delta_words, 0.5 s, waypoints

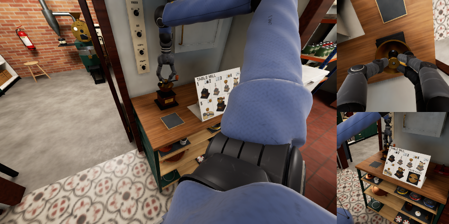R -17 361 790, -1 100 0, -99 -1 -11, 20, tips 0 -22 176, 15 21 177, -15 21 178. Base. Head -46 40. Camera 577, 0 65 76, 100 0 0

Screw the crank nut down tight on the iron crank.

R left 1 down 1 near 3 tipnear 1 cw 53 close 15t500513495i500492497m500490497 B500500500
